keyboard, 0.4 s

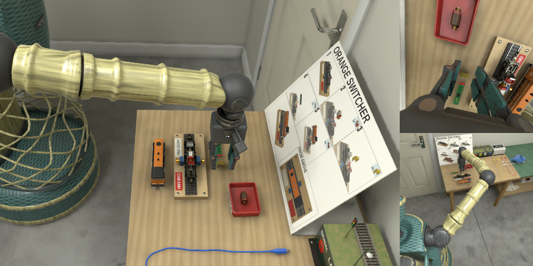R 115 842 674, 0 100 0, -100 0 -4, 34. Camera 1715, 5 74 67, 100 -7 0

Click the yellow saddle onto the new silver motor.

> a1 f23
